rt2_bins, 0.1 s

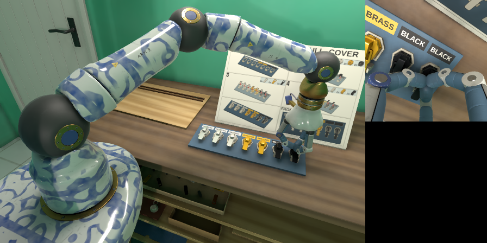R 444 -439 31, 0 0 -100, -1 -100 0, 0, tips 0 -7 133, 7 4 133, -7 4 133. Base. Camera -166 -344 496, 76 33 -57, 39 -92 -2

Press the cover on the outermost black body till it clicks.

0 128 128 131 128 128 128 251 128 124 129 132 130 128 124 131 128 128 128 128
